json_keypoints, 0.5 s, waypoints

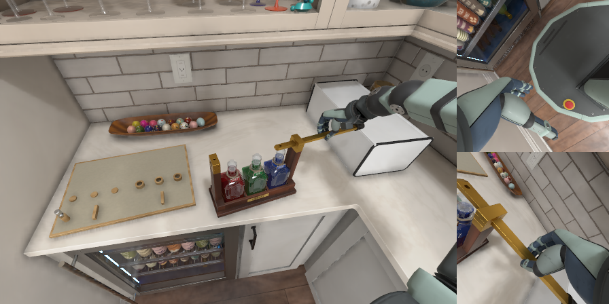R 542 -459 1131, 1 4 -100, 99 12 1, 13, tips 12 26 104, 18 51 106, 3 51 105, -11 50 101. L 27 188 481, -61 0 -79, -79 0 61, 81, tips 13 10 103, 18 -89 104, 3 -89 105, -11 -90 102. Base. Head -15 45. Camera 132 -25 1564, 68 -19 -71, -26 -96 0
{"right": {"points": [541.0, -464.4, 1250.8, 525.7, -460.9, 1130.7, 558.1, -457.1, 1131.1], "thumb": [12.4, 25.8, 104.2], "index": [17.6, 50.9, 105.6], "middle": [3.1, 51.2, 105.2], "ring": [-10.7, 50.1, 101.4]}, "left": {"points": [99.8, 188.1, 576.1, -13.1, 188.1, 511.4, 66.8, 188.4, 450.3], "thumb": [12.6, 10.3, 103.3], "index": [17.7, -89.0, 104.3], "middle": [3.4, -89.5, 105.3], "ring": [-10.5, -90.1, 102.1]}, "base": [0.0, 0.0, 0.000], "head": [-0.267, 0.785]}

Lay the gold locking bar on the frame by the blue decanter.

{"right": {"points": [536.5, -398.8, 1253.3, 527.3, -394.3, 1133.3, 547.1, -392.0, 1133.6], "thumb": [12.9, 48.8, 94.5], "index": [16.6, 36.7, 100.2], "middle": [2.7, 47.2, 103.3], "ring": [-10.0, 46.6, 100.1]}, "left": {"points": [99.7, 188.0, 576.2, -13.1, 188.0, 511.4, 66.8, 188.1, 450.3]}, "base": [0.1, 0.1, 0.000]}
